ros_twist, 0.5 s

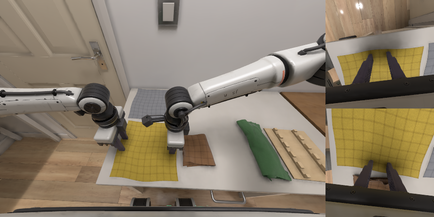R 338 -38 814, 0 0 -100, 100 -3 0, 40. L 350 171 814, 0 0 -100, 100 -3 0, 40. Base. Head 0 48. Camera 148 0 1260, 67 0 -74, 0 -100 0

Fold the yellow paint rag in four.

right_twist: {linear: {x: 0.000, y: 0.001, z: 0.000}, angular: {x: 0.00, y: 0.00, z: 0.00}}
right_gripper: {position: 0.016}
left_twist: {linear: {x: 0.000, y: 0.000, z: -0.002}, angular: {x: 0.00, y: -0.01, z: 0.00}}
left_gripper: {position: 0.016}
cmd_vel: {linear: {x: 0.000, y: 0.000}, angular: {z: 0.000}}
head: {pan: 0.00, tilt: 0.00}
